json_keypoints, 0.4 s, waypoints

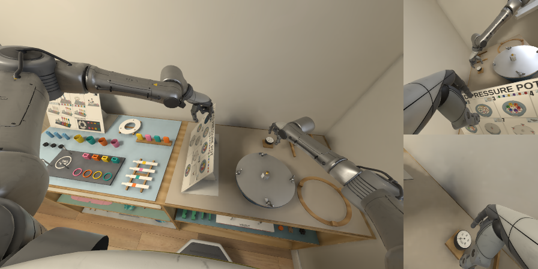R 771 -334 926, -1 1 -100, 97 24 -1, 46, tips 12 8 134, 16 94 135, 7 47 80, -11 44 71. L 636 79 1154, 0 0 -100, -48 87 0, 24, tips 14 -23 135, 17 -79 136, 7 -47 80, -11 -44 71. Base. Camera 136 11 1627, 65 9 -76, 14 -99 0
{"right": {"points": [772.7, -334.6, 1046.4, 739.2, -341.8, 926.7, 803.4, -325.9, 926.1], "thumb": [11.6, 7.9, 134.3], "index": [16.0, 93.8, 135.2], "middle": [7.1, 46.8, 79.9], "ring": [-10.9, 43.8, 71.4]}, "left": {"points": [635.2, 79.1, 1274.0, 625.0, 98.3, 1153.9, 646.3, 59.8, 1154.0], "thumb": [13.9, -22.7, 134.5], "index": [16.6, -78.5, 135.6], "middle": [6.8, -47.2, 79.8], "ring": [-10.7, -43.7, 71.5]}, "base": [0.0, 0.0, 0.000]}

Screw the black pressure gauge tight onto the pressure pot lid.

{"right": {"points": [785.6, -333.0, 1040.8, 753.8, -341.3, 920.7, 818.0, -325.5, 920.8], "thumb": [11.8, 7.9, 134.3], "index": [16.3, 94.0, 135.8], "middle": [7.1, 46.8, 80.0]}, "left": {"points": [634.1, 79.5, 1274.6, 624.1, 98.2, 1154.5, 645.1, 60.2, 1154.7], "thumb": [13.8, -22.8, 134.5], "index": [16.5, -78.4, 135.6], "middle": [6.7, -47.4, 79.9], "ring": [-10.6, -43.7, 71.5]}}
